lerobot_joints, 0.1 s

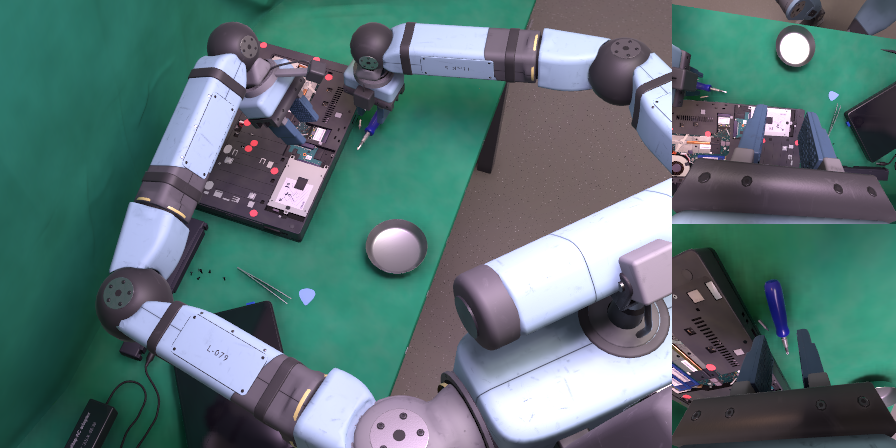R joints 79 4 -91 56 -98 82 -75, 718 11 818, 0 0 -100, -79 -61 0, 29. L joints 80 35 -72 83 114 -101 -87, 620 186 997, -41 -36 -84, -66 75 0, 36. Torso joints 211. Camera -217 434 2236, 46 -16 -87, -41 -91 -4
{"right_j1.pos": 79.2, "right_j2.pos": 3.6, "right_j3.pos": -91.3, "right_j4.pos": 55.6, "right_j5.pos": -97.7, "right_j6.pos": 82.5, "right_j7.pos": -74.8, "right_grip.pos": 31, "left_j1.pos": 80.0, "left_j2.pos": 35.4, "left_j3.pos": -72.4, "left_j4.pos": 82.5, "left_j5.pos": 114.1, "left_j6.pos": -100.9, "left_j7.pos": -87.4, "left_grip.pos": 39, "t1.pos": 211.5}

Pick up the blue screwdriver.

{"right_j1.pos": 78.7, "right_j2.pos": 3.0, "right_j3.pos": -91.5, "right_j4.pos": 54.6, "right_j5.pos": -98.1, "right_j6.pos": 81.7, "right_j7.pos": -74.7, "right_grip.pos": 31, "left_j1.pos": 76.8, "left_j2.pos": 32.1, "left_j3.pos": -68.5, "left_j4.pos": 77.9, "left_j5.pos": 116.2, "left_j6.pos": -102.9, "left_j7.pos": -113.2, "left_grip.pos": 39, "t1.pos": 211.1}
